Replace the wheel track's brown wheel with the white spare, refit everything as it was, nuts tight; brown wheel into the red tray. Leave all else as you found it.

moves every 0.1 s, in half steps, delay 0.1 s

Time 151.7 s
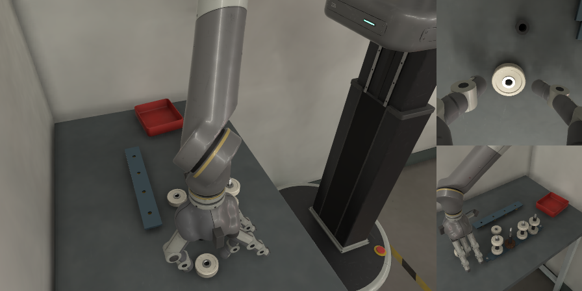C539 R497639343500600500594500535058t500458676i530614666m500540678r470616664e514502412

R503416531i500510492r500508493e496430541
R505424554e497426551
R507442575
R510460589i500503497
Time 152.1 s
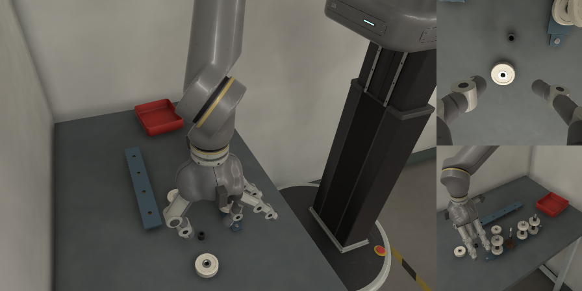C539 R497624351499600499594501535058t500458676i530622659m500540678r470624658e513489420

R509468593
R509470593
R509470593i500503497
R511472594
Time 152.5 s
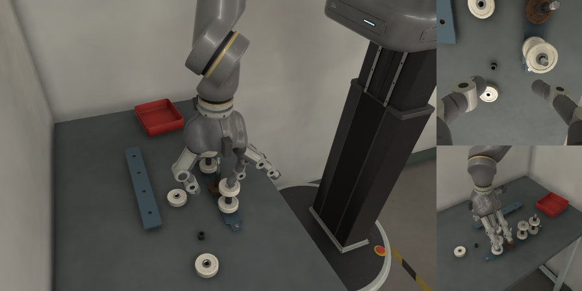C539 R500617372500600499594501535058t500459676i530621660m500540678r470624657e514475434

R511478594i500505496
R509488590e510470560
R506520569i500503497
R505556547
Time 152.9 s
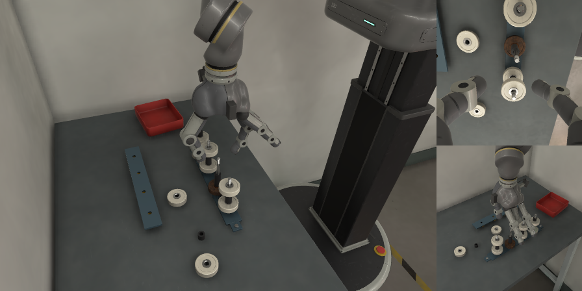C539 R502613392500600499594501535058t500458676i530625657m500540678r470624657e517465448

R503580521
R502588504
R500576500
R500556500
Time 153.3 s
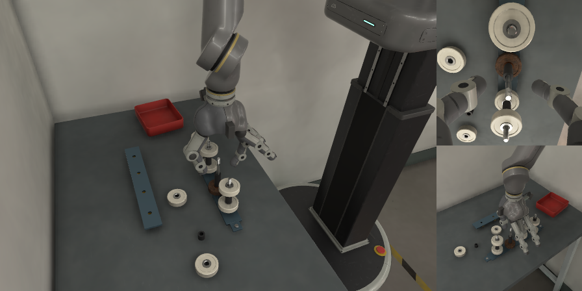C539 R502633396501600500594499535058t500458676i530625656m500540678r470624657e511477444

R500536500
R502522501
R500510500
hold
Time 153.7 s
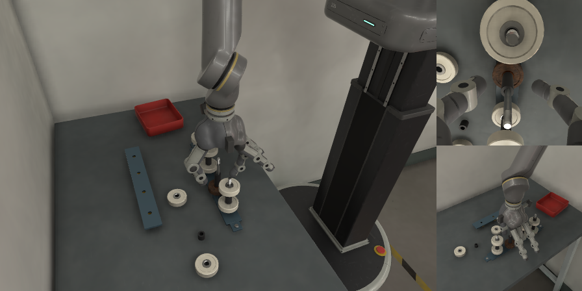C539 R502639396500600500594500535058t500458676i530625656m500540678r470624657e510482441

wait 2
Rt500508500m500492500
Rt500511500m500489500
Rt500512500m500489500
Rt500511500m500489500
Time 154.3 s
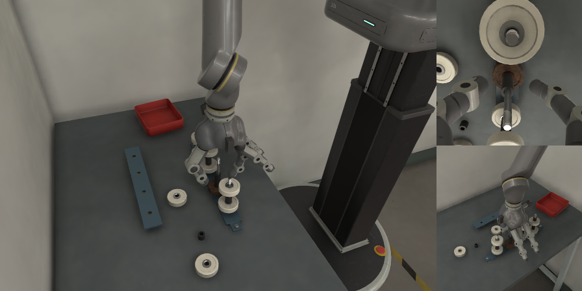C539 R502639396500600500594500535044t500465676i530625656m500532678r470624657e510481441

Rt500511500m500489500
Rt500511500m500489500
Rt500511500m500489500
Rt500501500i500499501m500498500
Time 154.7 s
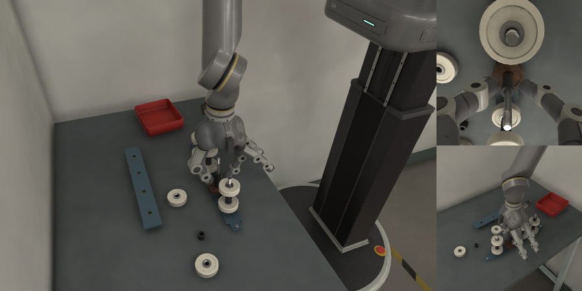C539 R502639396500600500594500535020t500477676i530625656m500520678r470624657e510481441

Rt500505499i500496504m500493498r500497503
R500500500t500508497i500493506m500488495r500493506
Rt500512496i500493506m500483493
Ri500492506r500492506
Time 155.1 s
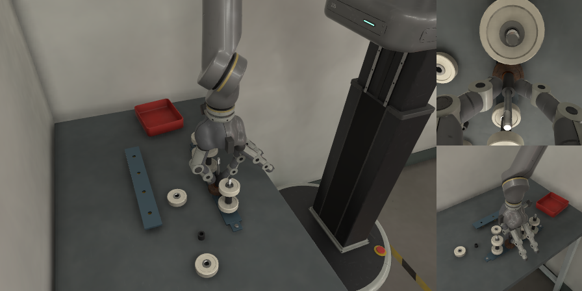C539 R502639396500600500594500535012t500481675i530621661m500515677r470620661e510482441

Ri500492506r500492506
Ri500492506r500492506
R500492500i500492505r500492505
R500476500i500492505r500492505
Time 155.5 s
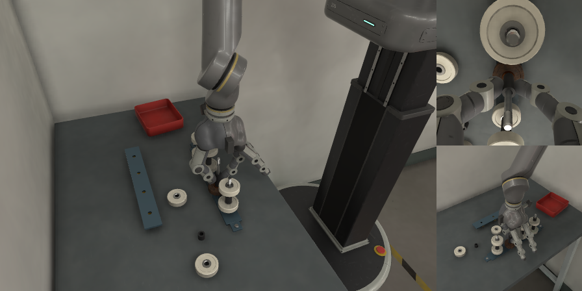C539 R502638396500600500594500535011t500481675i530612667m500515677r470611668e510481441

R500460500i500492505r500492505
R500450500i500492505r500492505
R502448501e513466528
R500446500
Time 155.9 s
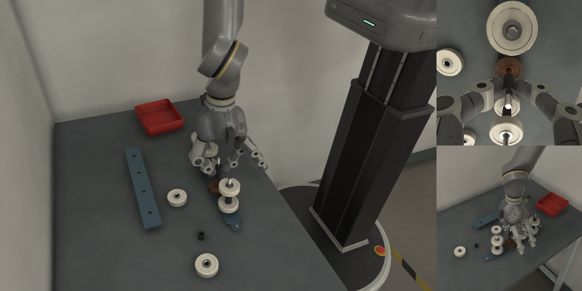C539 R502631396500600500594500535011t500481675i530603672m500515677r470603673e512475444

R500446500
R500446500
R500444500
R500440500
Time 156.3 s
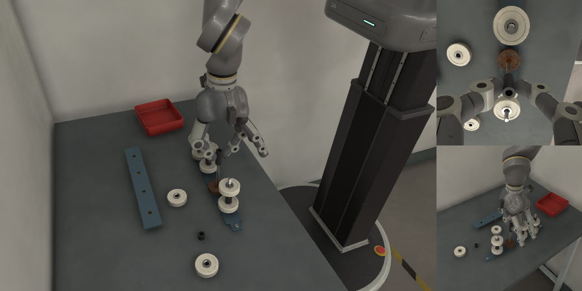C539 R502617396500600500594500535011t500481675i530600675m500515677r470600675e517465451

R496442502500506500500
R490448508501514498500
R479470517501530498500
R465502527500552500500
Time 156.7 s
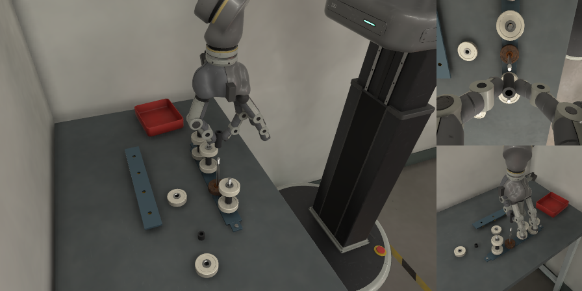C539 R501605397500600500596500527011t500481675i530600675m500515677r470600675e522458455

R453526538500572500500
R441536547500588500500
R435540553500596500500
R434542555500598500500
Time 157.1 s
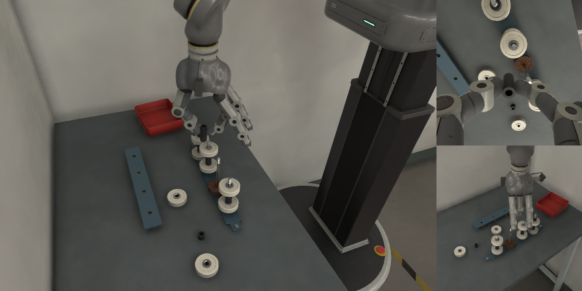C539 R490611406500600500595500469011t500481675i530600675m500515677r470600675e518463457

R435542553500598500500e477534509
R436540551502596501500e478534507
R444542547502586501500
R455548535501568503500
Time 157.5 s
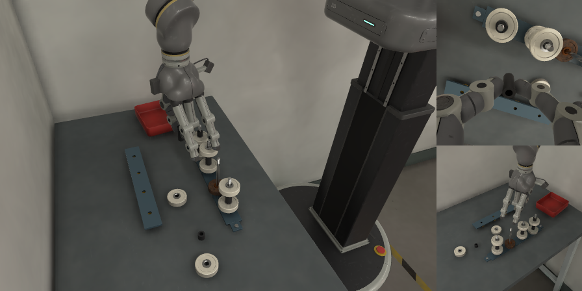C539 R475620418501600500548500412011t500481675i530600675m500515677r470600675e513471458

R471560521499544502500
R488578511499520502500
R498580503
R501564498
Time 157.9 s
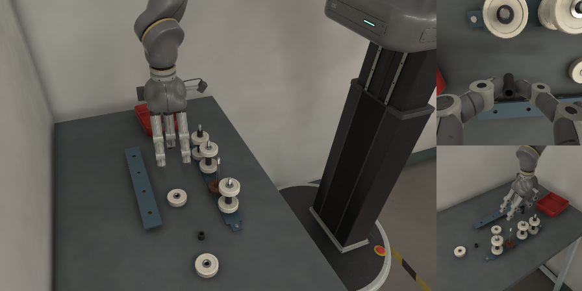C539 R470635423501600500521500402011t500481675i530600675m500515677r470600675e507483456

R501542498
R500526500
R500514500
R503506499
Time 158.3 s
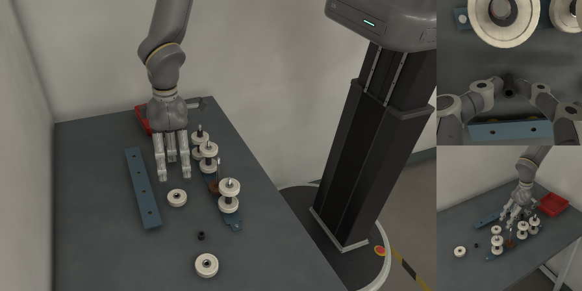C539 R470644422500600500522500402011t500481675i530600675m500515677r470600675e505488454

hold
hold
hold
R500500500t500505498m500492497
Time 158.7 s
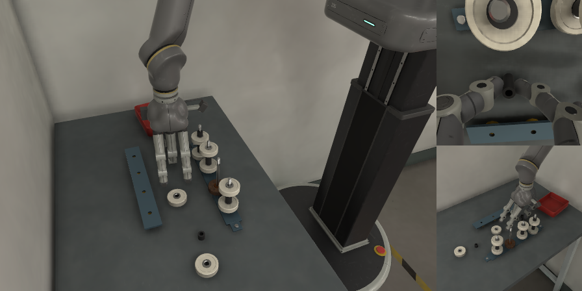C539 R470644422500600500522500402011t500481675i530600675m500515677r470600675e506488453

Rt500499500m500499500
R500498500t500498500m500501500
Rt500497500m500503500
R500498500t500497500m500504500
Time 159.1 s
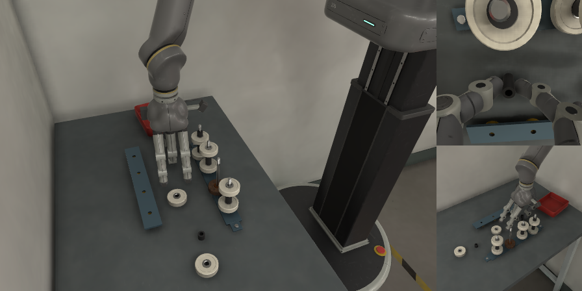C539 R470644422500600500522500403014t500479676i530600675m500517677r470600675e506488454

R500494500t500492500i500507496m500509500r500507496
R500480500t500484500i500514491m500517500r500514491
R500464500t500482500i500515491m500519500r500514491
R503436499501496498500i500514490m500514501r500513491
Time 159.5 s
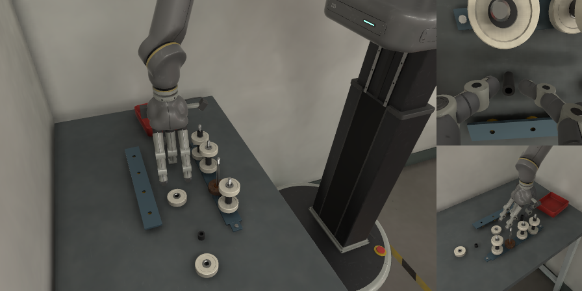C539 R470641422500600500522500402035t500470676i530608670m500528677r470608670e507484454

R506414494501490498500i500512490r500513490
R517406485500474500500t500496500i500509492r500510491
R531412475500454500500i500507494r500507494
R547430462501430498500m500501500
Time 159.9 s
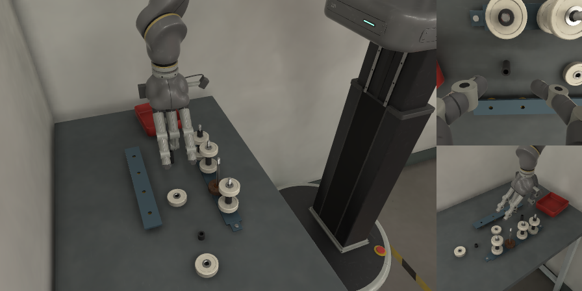C539 R473622420500600500537500407056t500459676i530622659m500538678r470621660e514469458

R560452451501410498500r500502498
R566478445500400500500
R569496445500398500500
R567506444501398498500
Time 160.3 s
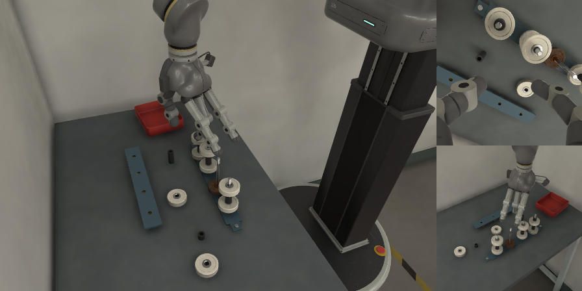C539 R486614409499600500588501452057t500459676i530625657m500539678r470624657e518463456

R566510445501400498500
R559520453498412499500
R547530462498430499500
R529546479500458500500e481536475
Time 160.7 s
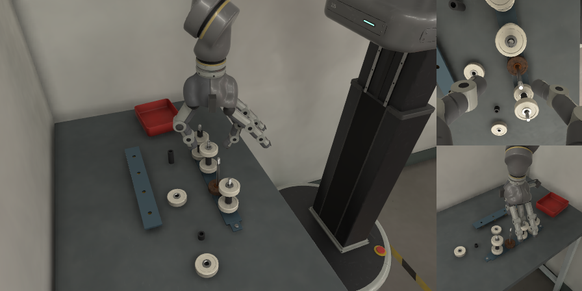C539 R500617398500600500598500522057t500459676i530625657m500539678r470624657e516466450

R511562491500482500500
R504582498
R500592500
R500582500
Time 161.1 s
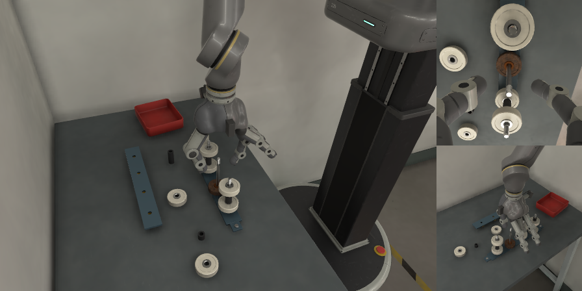C539 R502633396500600500594500535057t500459676i530625657m500539678r470624657e510479442

R500562500
R500540500
R501524503
R500510500
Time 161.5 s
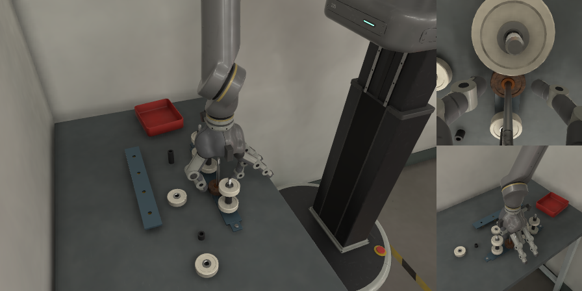C539 R502645396500600500594500535057t500459676i530625657m500539678r470624657e508486439

hold
hold
Rt500504500m500496500
Rt500511500m500489500
Rt500504500i500498501m500493499r500499501
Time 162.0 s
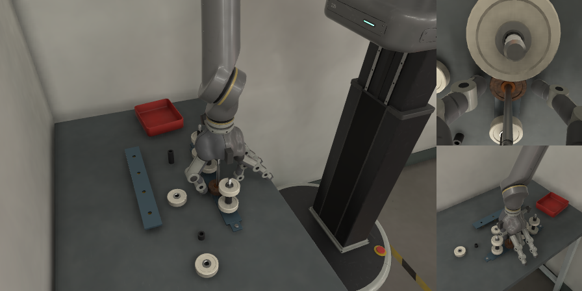C539 R502646396500600500594500535055t500460676i530625657m500538678r470624657e508487438

Rt500502500i500499500m500498500r500501500
Rt500503500m500495499r500500501
Rt500509498i500497503m500486497r500495504
Rt500515496m500477493r500493506
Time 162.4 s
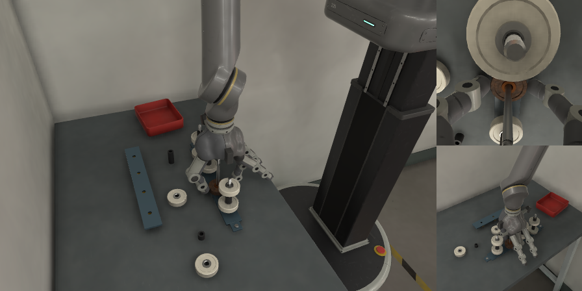C539 R502646396500600500594500535046t500464676i530623657m500533678r470625656e508487438

Rt500516495i500493506m500476492r500490508
Rt500517495i500492506m500476492r500493505
Rt500516496i500492506r500495504
R500496500i500492505r500498501
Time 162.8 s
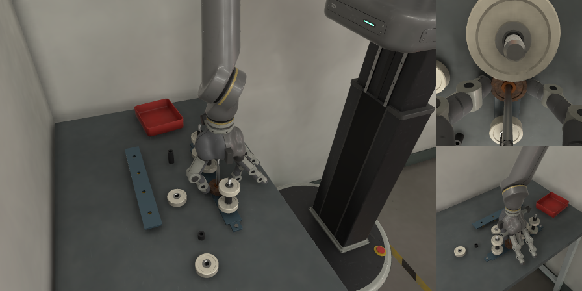C539 R502646396500600500594500535042t500466675i530616664m500531678r470609669e508487438

R500482500i500492505
R500466500i500492505r500501499
R500454500i500492505
R500446500i500492504
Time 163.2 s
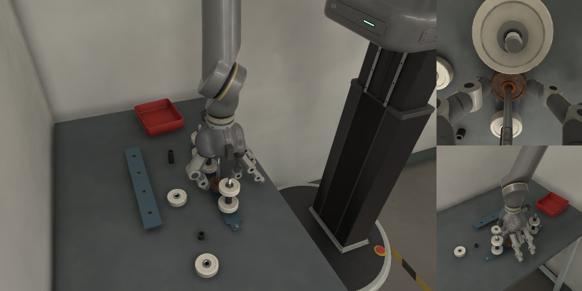C539 R502642396500600500594500535042t500466675i530608669m500531678r470604673e509484439

R500442500i500492504r500504497
R500442500i500493504
R500444500
R500442500i500496503
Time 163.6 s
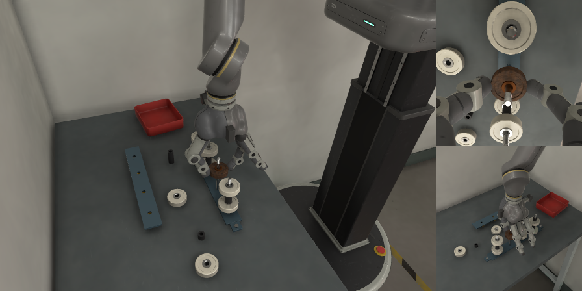C539 R502630396500600500594500535042t500466675i530599674m500531678r470603674e513474444

R500442500e515466532
R497444505501504498500
R486452524501520498500
R471462546500538500500
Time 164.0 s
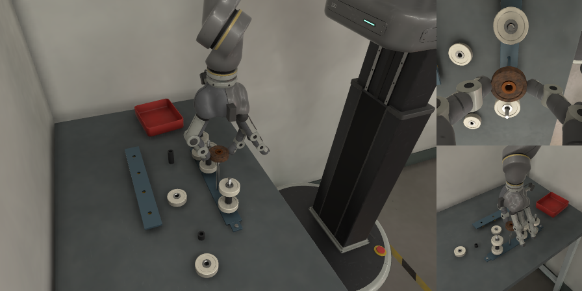C539 R502615397500600500595500532042t500466675i530595676m500531678r470602674e518464452

R457480567500554500500
R447498585500566500500
R444506590500572500500
R444506590500574500500
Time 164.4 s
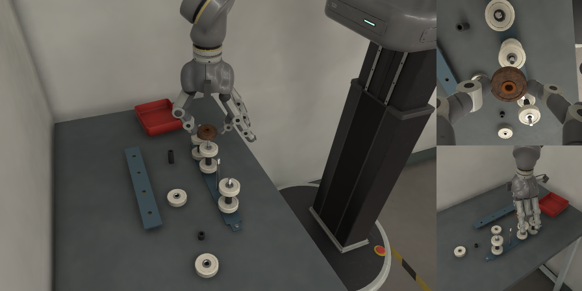C539 R492612413500600500599500488042t500466675i530595677m500531678r470602674e519461462

R446506591500572500500
R445506593500572500500
R446506591500572500500
R444506590502572501500
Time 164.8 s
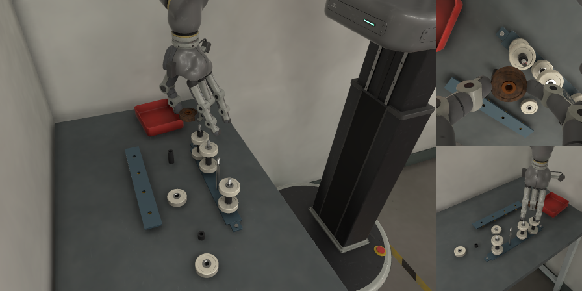C539 R479613434500600500577500436042t500466675i530595677m500531678r470602674e520463472

R445506588502572501500
R445506588502572501500
R446506591500572500500
R447508590500570500500
